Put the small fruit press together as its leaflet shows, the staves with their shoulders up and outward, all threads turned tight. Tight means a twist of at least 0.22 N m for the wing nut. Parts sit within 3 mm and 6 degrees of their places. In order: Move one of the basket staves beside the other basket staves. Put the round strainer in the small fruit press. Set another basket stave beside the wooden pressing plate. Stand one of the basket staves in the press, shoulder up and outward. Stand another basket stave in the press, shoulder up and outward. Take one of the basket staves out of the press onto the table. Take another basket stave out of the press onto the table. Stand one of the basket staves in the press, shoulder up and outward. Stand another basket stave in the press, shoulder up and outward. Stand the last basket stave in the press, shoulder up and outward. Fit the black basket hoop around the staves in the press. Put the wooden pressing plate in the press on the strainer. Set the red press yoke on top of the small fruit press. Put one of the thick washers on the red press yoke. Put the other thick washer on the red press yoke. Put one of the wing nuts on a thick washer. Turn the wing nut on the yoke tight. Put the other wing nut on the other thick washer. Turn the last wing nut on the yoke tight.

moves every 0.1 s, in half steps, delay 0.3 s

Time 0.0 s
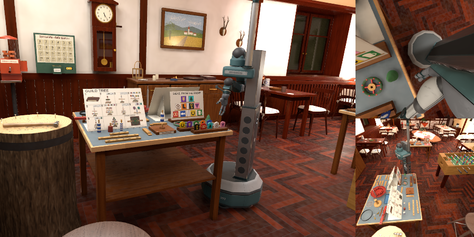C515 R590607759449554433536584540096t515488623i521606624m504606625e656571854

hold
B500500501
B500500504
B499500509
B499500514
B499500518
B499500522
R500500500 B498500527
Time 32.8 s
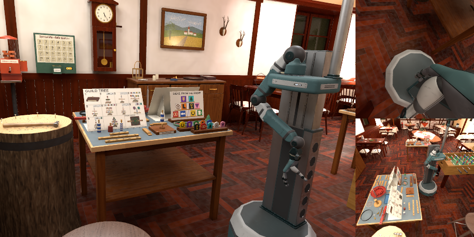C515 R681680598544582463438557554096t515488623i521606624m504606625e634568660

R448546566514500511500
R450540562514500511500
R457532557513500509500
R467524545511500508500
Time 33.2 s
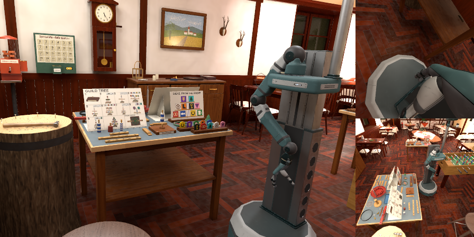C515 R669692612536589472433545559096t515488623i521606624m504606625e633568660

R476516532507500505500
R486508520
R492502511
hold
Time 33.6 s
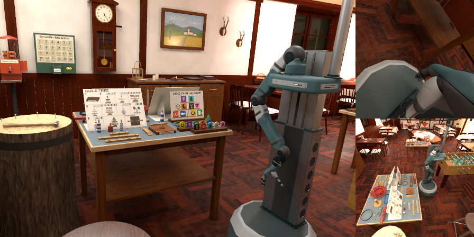C515 R660699623530593480431536563096t515488623i521606624m504606625e634568660

R500500500
hold
hold
hold
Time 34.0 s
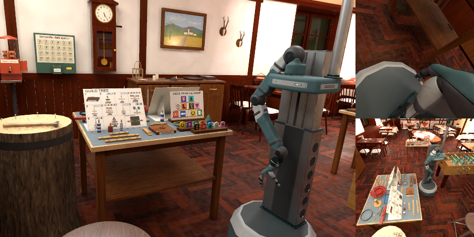C515 R659699625530593481431535563096t515488623i521606624m504606625e634568660

hold
hold
hold
hold
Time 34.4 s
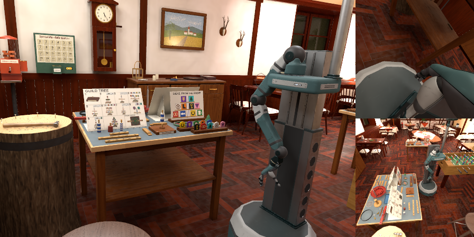C515 R659699625530593481431535563096t515488623i521606624m504606625e634568660

R500498500
hold
hold
hold
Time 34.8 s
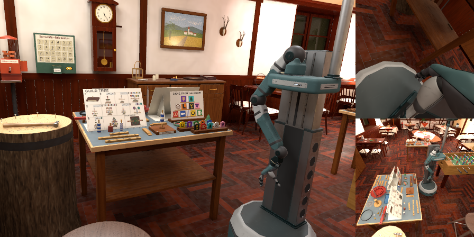C515 R659699625530593481431535563096t515488623i521606624m504606625e634568661

R499500503
hold
hold
R500498500
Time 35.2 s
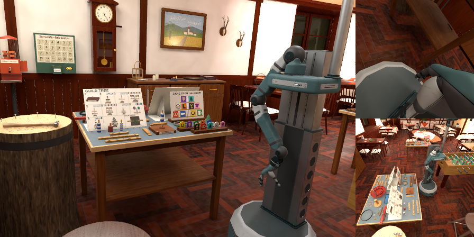C515 R659699625530593481431535563096t515488623i521606624m504606625e634568661

hold
hold
hold
hold
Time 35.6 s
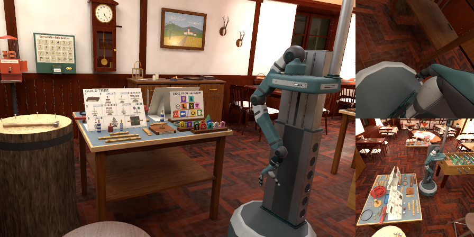C515 R659699626530593481431535563096t515488623i521606624m504606625e633568661

hold
R495486507499500498500
R489470514496500496500
R484454521493500495500
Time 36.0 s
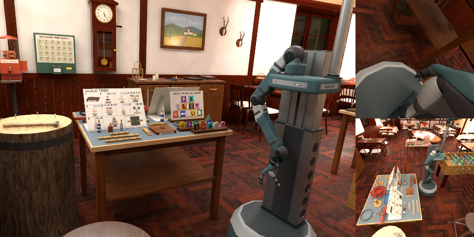C515 R659699626530593481431535563096t515488623i521606624m504606625e633568661

R479444526490500494500
R476430532488500490500
R475418535486500489500
R471406537486500489500
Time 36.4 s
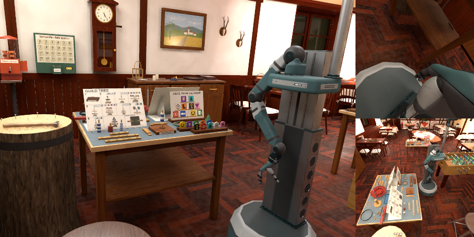C515 R656691629532592477432539562096t515488623i521606624m504606625e627559669

R471400537486500489500
R471396537486498489500
R473396536487498491500
R473394536488498490500
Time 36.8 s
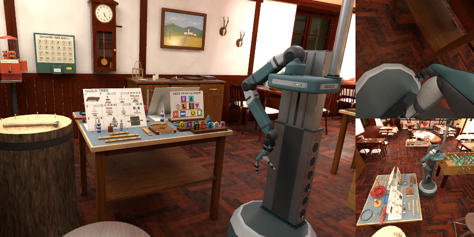C515 R650673636539587469435550558096t515488623i521606624m504606625e617539681

R472394534489500492500
R471394532490498494500
R471394532492496493500
R468394534493496495500
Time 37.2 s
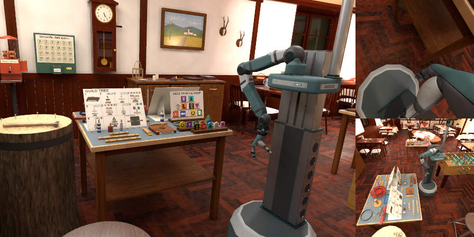C515 R645650643545581463438559552096t515488623i521606624m504606625e611513688

R464396536496496496500
R461396535496496497500
R459398534497494499500
R457398535500494500500
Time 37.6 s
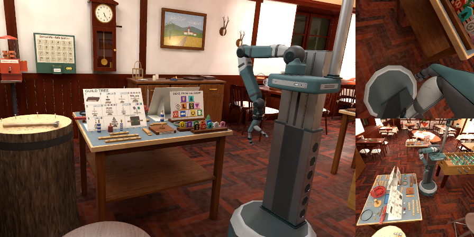C515 R638627650549577460439563548096t515488623i521606624m504606625e609484687

R452400535501494502500
R448402535503492501500
R443404535504490503500
R442406535504492504500
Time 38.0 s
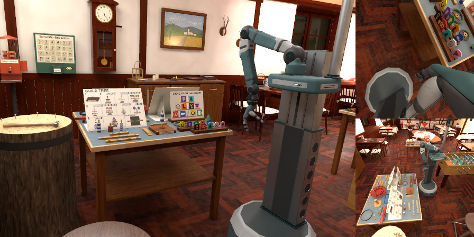C515 R629605657551577462437563546096t515488623i521606624m504606625e613456677

R437408535504492504500
R434410537505492506500
R431412536505492506500
R428414535505492506500
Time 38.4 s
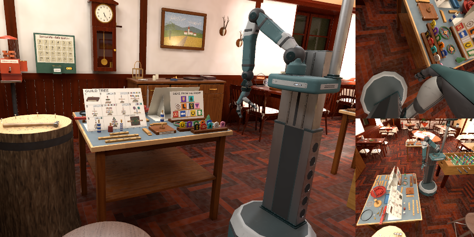C515 R617585664550580467433560543096t515488623i521606624m504606625e621436663

R426418536506492508500
R425420537506492508500
R426422534506492508500
R423424534506494508500
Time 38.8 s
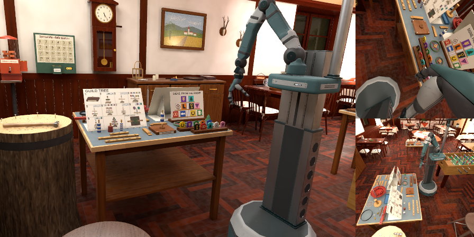C515 R602566672548584474427554542096t515488623i521606624m504606625e629425652

R418424534506494508500
R418426536505494506500
R418430536505494506500
R415432535506494508500
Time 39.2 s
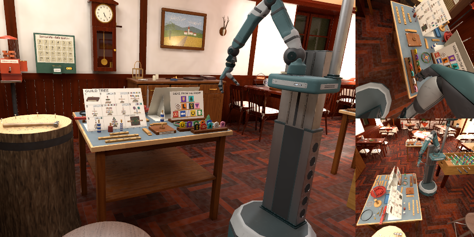C515 R585549680544588481422548540096t515488623i521606624m504606625e632422646

R413432536506496508500
R413434536505496506500
R413438536505496506500
R413438536505496506500
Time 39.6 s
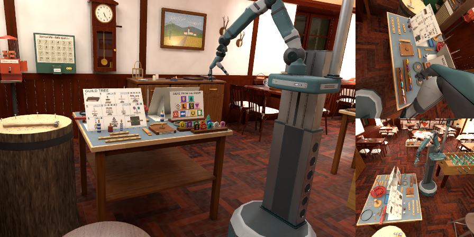C515 R566534688540591487418542538096t515488623i521606624m504606625e630423646

R413440536505496506500
R410440535505496506500
R410442535504496507500
R415446535504496507500
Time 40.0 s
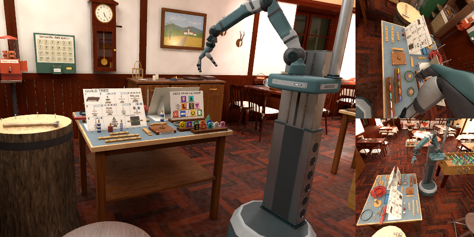C515 R547520695536593490415537537096t515488623i521606624m504606625e622428649

R425454533503498505500
R439462526503498505500
R452470519
R466480512502498504500
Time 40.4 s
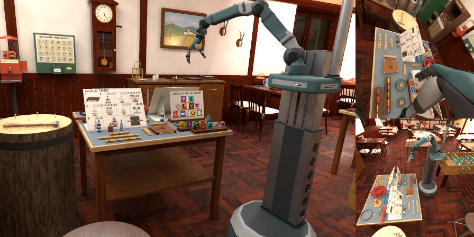C515 R529508703533594494412533535096t515488623i521606624m504606625e612437654

R479488508
R491494504
R498498501
hold
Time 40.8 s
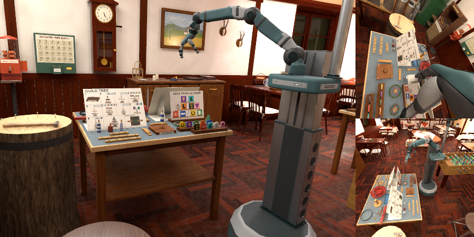C515 R519503706531595495411530535096t515488623i521606624m504606625e606445657

hold
R500504500
R500514500e500514500
R500528500e500530500
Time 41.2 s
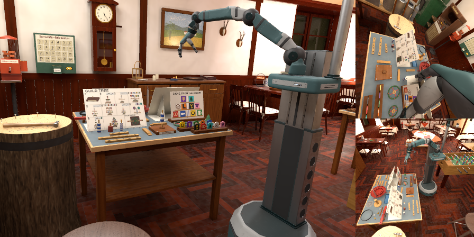C515 R518502707530595496411530535096t515488623i521606624m504606625e606445657

R500540500e500540500
R500550500e500540500
R502550499e500540500
R500544500e500542500
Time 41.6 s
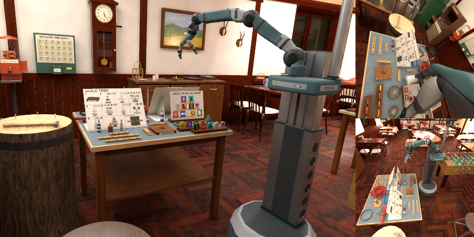C515 R518506707530595496411530535096t515488623i521606624m504606625e606450657

R500540500e500542500
R500542500e500540500
R500542500e500540500
R500538500e500540500
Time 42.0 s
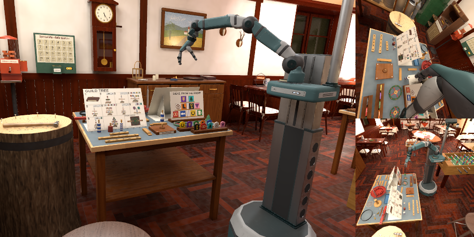C515 R518517707530595496411530535096t515488623i521606624m504606625e606459657

R500538500e500540500
R500538500e500540500
R500536500e500540500
R502528499e500540500
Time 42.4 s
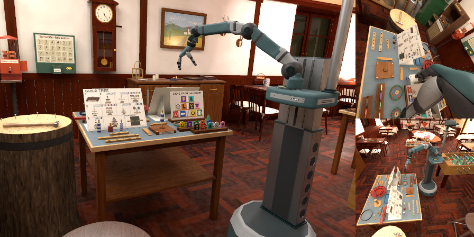C515 R518526707530595496411530535096t515488623i521606624m504606625e606468657

R502514499e500526500
hold
hold
hold
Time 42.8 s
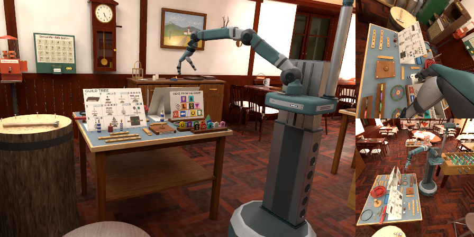C515 R518533707530595496411530535096t515488623i521606624m504606625e606476657

hold
hold
Rm500497500
Ri498500500m500480498
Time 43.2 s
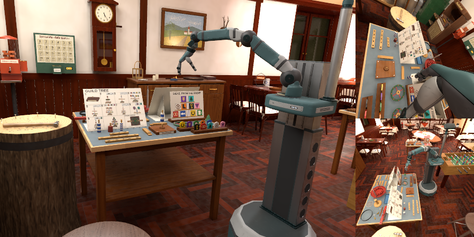C515 R518532707530595496411530535096t515488623i521606624m504606625e606476657

Ri496500500m500452483
Ri495500500m502443459
Ri496500500m502458453
Rm502483465
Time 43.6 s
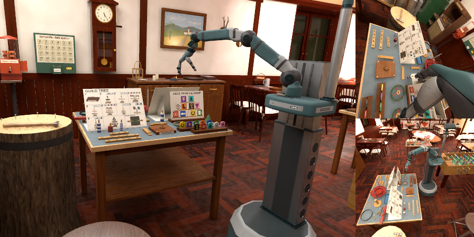C515 R518533707530595496411530535096t515488623i520606624m504595625e606476657

hold
hold
R482528486504494503500t500503501i500498501
R462554472507486505500t500504501i500495501
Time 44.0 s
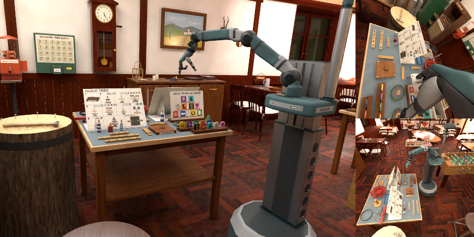C515 R518533707530595496411530535072t515488623i516605624m506544577e606476657

R453568463507482505500t500504501
R451570459508482507500t500506501i500494501
R454570460508482507500t500505500
R455570458508482507500t500505500
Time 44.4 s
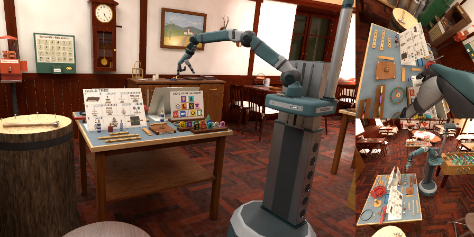C515 R513540703528596500408527529067t515491624i516601625m506544575e603477655

R454568456508482507500t500504500
R455570453508482507500t500505500i500498498
R455568453509482509500t499505500i499497498
R456570452509482509500t500504500i500501499
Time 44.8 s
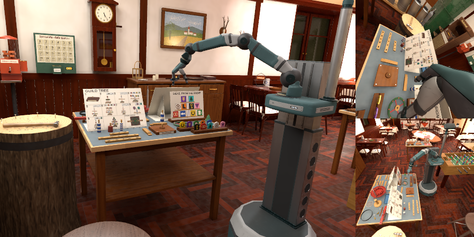C515 R503555695523597509404521518056t515497624i516593627m506544575e598482652

R457570450508482507500t500520500i500489501m500500497
R457570450508482507500t500505500i500497500m500500499
R457570450509482509500t500503500i500493499
R459570449509482509500t500501500i500504499
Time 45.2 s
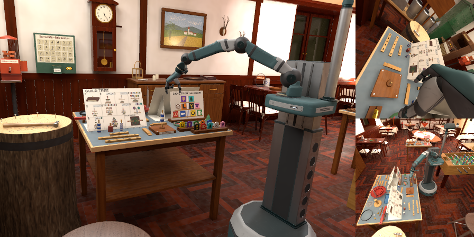C515 R494570685516597517401515506051t515502624i515592626m506544575e592489648

R460570446507484510500t501519497i501488499m500500499
R459570444506484508500t500503500i500497500m500500501
R459570444508482507500t500502500i500492500
R461570443509482509500t500507499i500492499m500500499
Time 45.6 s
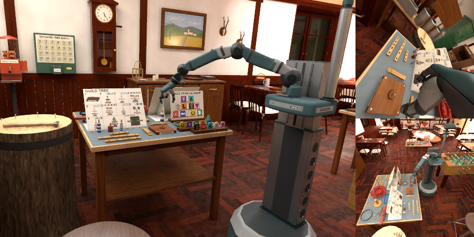C515 R485585675508597525401510493040t515511625i515586626m506544574e587498644

R465570442507484510500t500502500i500495499m500500501
R465570442507484510500t500505499i500493499m500500499
R468566444507484510500t501515497i501482496m500500498
R473558451506486508500t500504500i500495500m501500500
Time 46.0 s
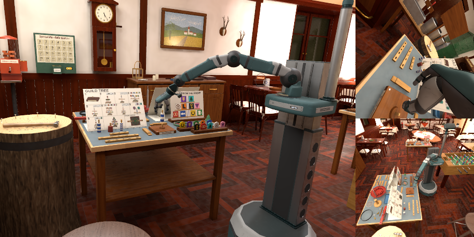C515 R476601663499595530402505481024t515521624i516575625m506544573e582511639

R484534468504490504500t501516497i501486497m500500498
R494512487t499492502i499509502m500500502
hold
hold
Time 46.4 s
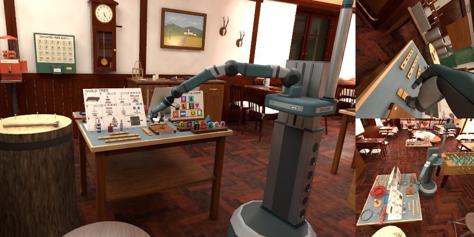C515 R470614652490593534405501470009t516530623i516564624m507544573e579523635

hold
hold
B505500496
B517500485
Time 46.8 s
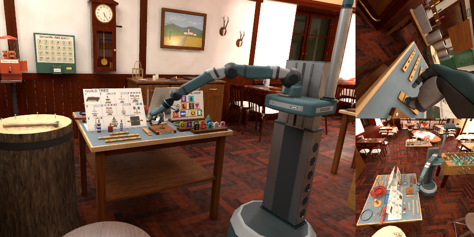C515 R469614651489593535405500469019t515523624i515571625m506544574e579524635

B532499472
R496506500 B541499464
B540499465
B529499475
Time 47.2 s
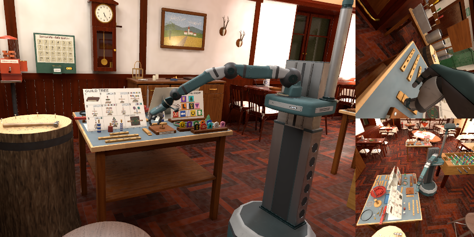C515 R466613655490593535404500472020t515522624i515571625m506544574e574523635

B513500488
R504496498
hold
R500498500
